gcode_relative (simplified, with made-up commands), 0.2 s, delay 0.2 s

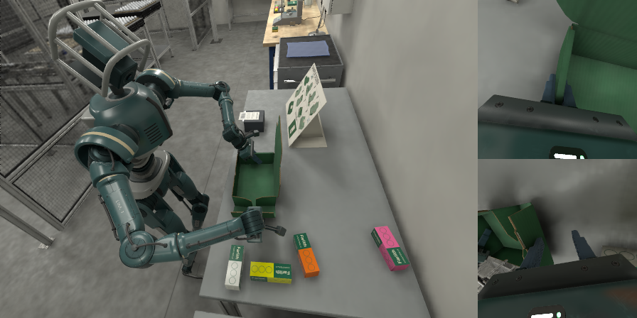R 504 -262 938, -2 45 -89, 2 -89 -45, 55. L 494 110 905, 56 2 -83, 2 -100 -1, 9. Base. Camera 572 -685 1701, -16 70 -69, 99 11 -11

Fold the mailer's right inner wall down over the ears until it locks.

T1 G91 G1 X-0.7 Y34.2 Z10.0 A0.0 B0.0 C0.0 S62.5
T2 G91 G1 X0.0 Y0.0 Z0.0 A0.0 B0.0 C0.0 S0.0
